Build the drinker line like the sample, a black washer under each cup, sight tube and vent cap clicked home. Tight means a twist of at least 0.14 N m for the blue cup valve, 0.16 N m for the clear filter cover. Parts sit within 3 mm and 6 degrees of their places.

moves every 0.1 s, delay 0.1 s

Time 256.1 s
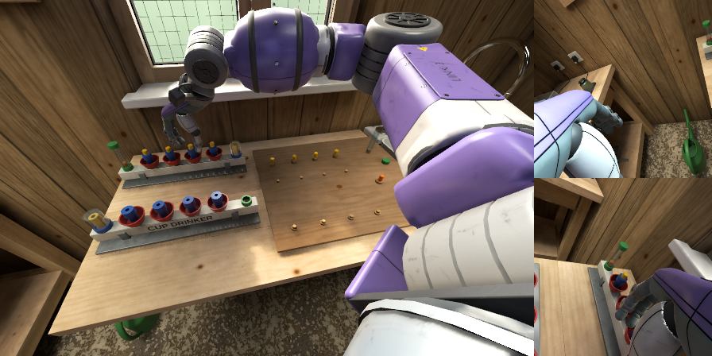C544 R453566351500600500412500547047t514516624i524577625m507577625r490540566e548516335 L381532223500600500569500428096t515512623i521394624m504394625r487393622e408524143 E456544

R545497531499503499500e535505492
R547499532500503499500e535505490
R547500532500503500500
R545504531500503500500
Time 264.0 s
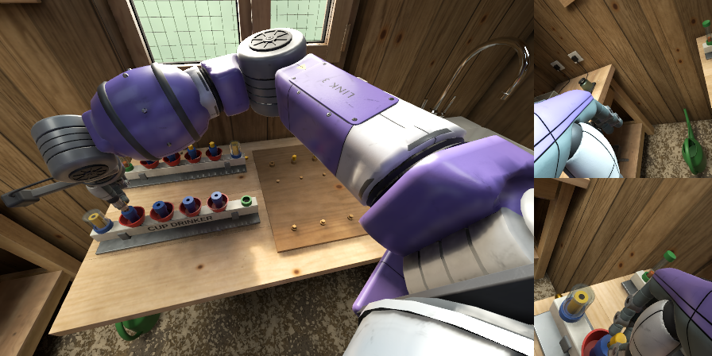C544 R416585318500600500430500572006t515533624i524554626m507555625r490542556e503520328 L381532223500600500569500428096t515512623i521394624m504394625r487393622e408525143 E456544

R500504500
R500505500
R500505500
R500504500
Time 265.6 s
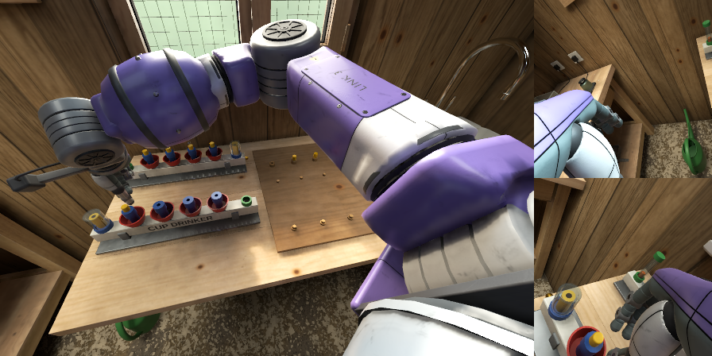C544 R421579321500600500430500572023t515526625i524564626m507563626r490541558e507518329 L381532223500600500569500428096t515512623i521394624m504394625r487393622e408525143 E456544

R543490529i499502500r500499506
R546492530
R546494531r500500504e554500508
R546496531e552501504
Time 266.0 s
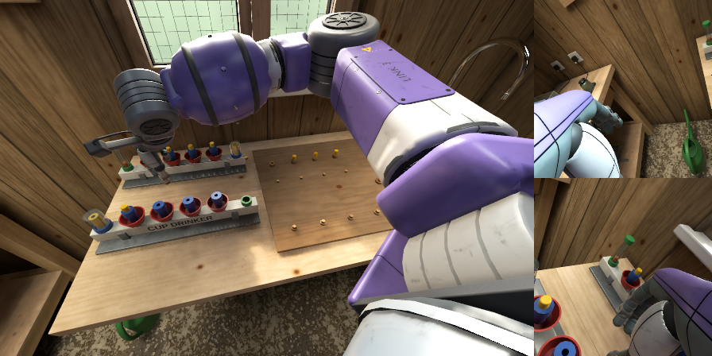C544 R440575333500600500430500572028t515525625i524568626m507568626r490540565e527516335 L381532223500600500569500428096t515512623i521394624m504394625r487393622e408524143 E456544

R546497530e551504501
R546498530e550506498
R546499531e549507494
R545500531e546509492
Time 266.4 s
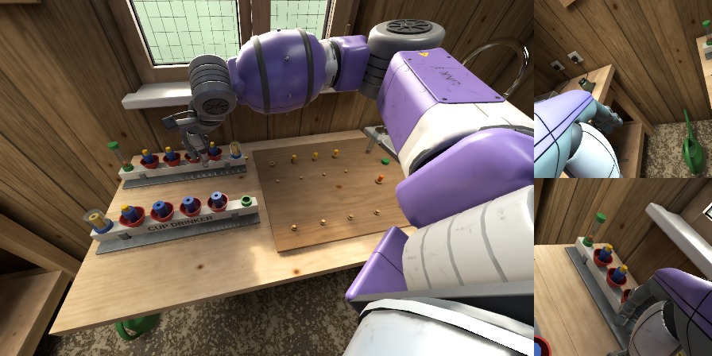C544 R460574347500600500430500572028t515525625i523568626m507568626r490541566e550518335 L381532223500600500569500428096t515512623i521394624m504394625r487393622e408525143 E456544

R546500531e544510489
R546500530e540510487
R546502530e537511486
R546504531e533511485
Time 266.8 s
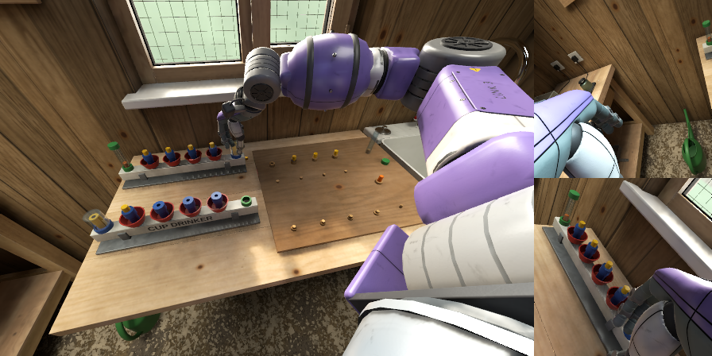C544 R479574360500600500430500572028t515525625i523568626m507568626r490541566e569522330 L381532223500600500569500428096t515512623i521394624m504394625r487393622e408525143 E456544

R546506532e530510484
R545507530
R545511530
R545514530
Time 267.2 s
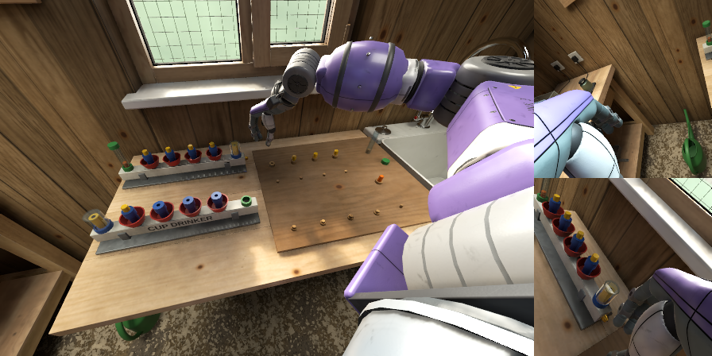C544 R499577374500600500430500572028t515525625i523568626m507568626r490541566e583526323 L381532223500600500569500428096t515512623i521394624m504394625r487393622e408525143 E456544

R543520529
R541525527
R536533524
R530539520
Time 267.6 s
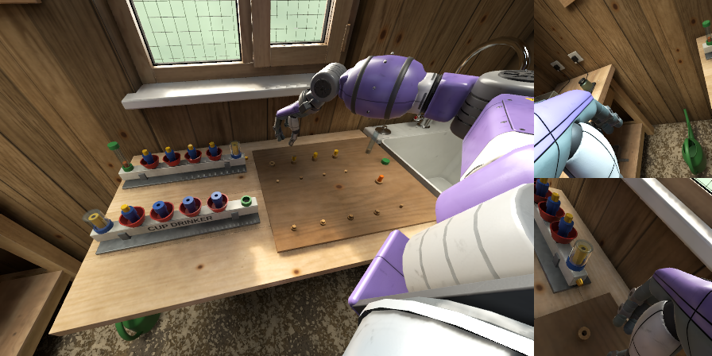C544 R517586386500600500430500572028t515525625i523568626m507568626r490541566e589530319 L381532223500600500569500428096t515512623i521394624m504394625r487393622e408525143 E456544

R520541513
R512539508
R506531504
R502521502
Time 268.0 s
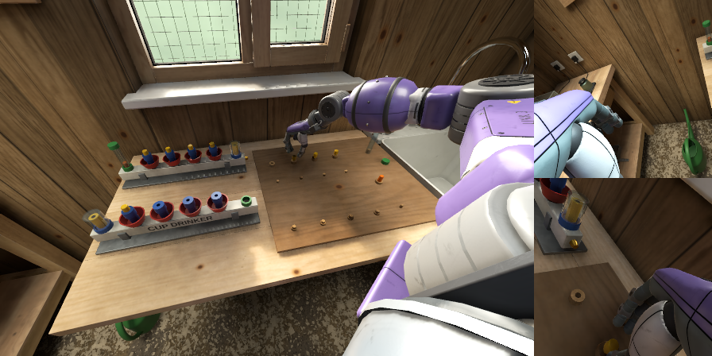C544 R525603391500600500430500572028t515525625i523568626m507568626r490541566e588531320 L381532223500600500569500428096t515512623i521394624m504394625r487393622e408525143 E456544

R500510500
hold
hold
R500500500
